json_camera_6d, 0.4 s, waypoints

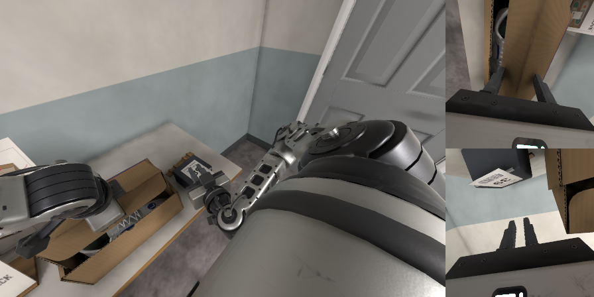R -88 69 478, -53 -44 72, -84 36 -40, 17. L -281 143 376, -33 42 85, -64 -76 12, 59. Base. Head -48 44. Camera 552, 0 -72 -69
{"right": {"position": [-0.088, 0.069, 0.478], "rotation": [0.079, 0.822, 0.564, -0.844, 0.356, -0.401], "gripper": 0.017}, "left": {"position": [-0.281, 0.143, 0.376], "rotation": [-0.693, 0.500, -0.519, -0.639, -0.759, 0.122], "gripper": 0.059}, "base": [0.000, 0.000, 0.000], "head": [-0.842, 0.760]}

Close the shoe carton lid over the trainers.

{"right": {"position": [-0.088, 0.070, 0.479], "rotation": [0.081, 0.822, 0.564, -0.838, 0.363, -0.408], "gripper": 0.017}, "left": {"position": [-0.273, 0.164, 0.385], "rotation": [-0.694, 0.495, -0.523, -0.603, -0.796, 0.047], "gripper": 0.063}, "base": [-0.001, 0.000, 0.001], "head": [-0.840, 0.760]}
